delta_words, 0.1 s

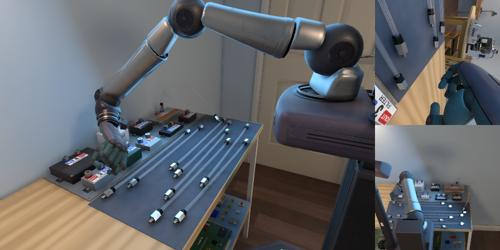R -246 363 513, -43 64 -63, 87 12 -48, 16, tips 17 25 106, 17 69 108, 6 43 74, -10 40 66, -22 39 59. Base. Camera 451, -1 40 91, 100 3 0

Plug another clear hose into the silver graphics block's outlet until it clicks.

R left 2 down 8 cw 5 tipright 1 open 1t500499500i500501501m500500500r500500500l500500500
